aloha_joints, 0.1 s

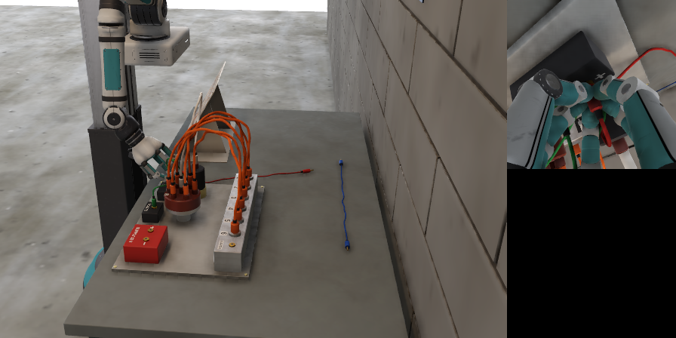R joints 91 61 109 78 41 -165, 215 -434 52, 64 0 -77, 77 0 64, 11, tips 0 -10 142, 11 -1 146, 10 11 145, -10 11 145, -11 -1 146. Torso joints 867. Base. Camera 625 -2008 832, -8 90 -42, 100 9 0
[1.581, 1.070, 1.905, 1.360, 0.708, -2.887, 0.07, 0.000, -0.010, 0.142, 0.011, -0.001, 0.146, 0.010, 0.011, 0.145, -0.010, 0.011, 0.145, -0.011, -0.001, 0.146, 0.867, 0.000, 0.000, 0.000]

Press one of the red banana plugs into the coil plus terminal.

[1.583, 1.070, 1.904, 1.358, 0.711, -2.888, 0.07, 0.000, -0.010, 0.140, 0.011, -0.001, 0.145, 0.010, 0.012, 0.145, -0.010, 0.013, 0.145, -0.011, -0.001, 0.145, 0.867, 0.000, 0.000, 0.000]
